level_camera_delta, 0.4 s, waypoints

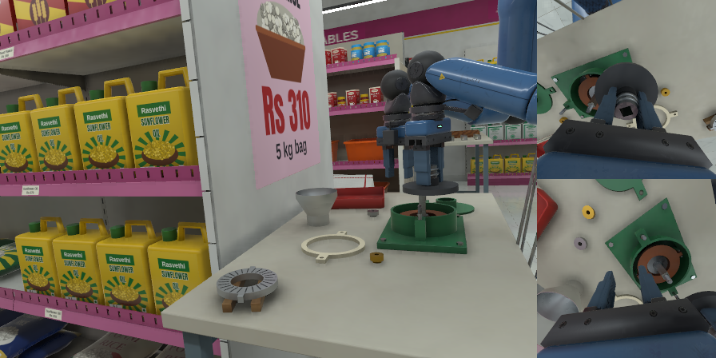R 327 157 973, 0 100 1, 66 1 -75, 42. L 331 144 793, 0 100 0, -82 0 -58, 35. Base. Camera 1140, -1 14 99, 100 9 0

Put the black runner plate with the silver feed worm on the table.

R521490433499515499500 L484551423500500500489 B500500500
